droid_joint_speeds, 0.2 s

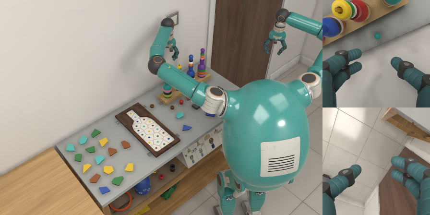R joints 111 77 -64 105 106 -101 -6, 477 -242 253, 0 1 -100, 48 88 1, 45, tips 0 -32 145, 12 30 146, -12 31 146. L joints 110 74 -73 75 -82 96 118, 590 355 222, 5 0 -100, -3 100 0, 45, tips 0 32 145, 12 -30 146, -12 -30 146. Torso joints 415. Base. Camera -985 605 1434, 69 -8 -71, -16 -99 -4

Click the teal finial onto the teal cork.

[-0.01, -0.01, -0.01, 0.00, -0.01, 0.01, 0.00, 0.64, 0.000, 0.000, 0.000, 0.000, 0.000, 0.000, 0.000, 0.000, 0.000, -0.34, 0.00, -0.24, 0.20, -0.07, -0.53, 0.11, 0.64, 0.000, 0.000, 0.000, 0.000, 0.000, 0.000, 0.000, 0.000, 0.000, 0.005, 0.000, 0.000, 0.00]
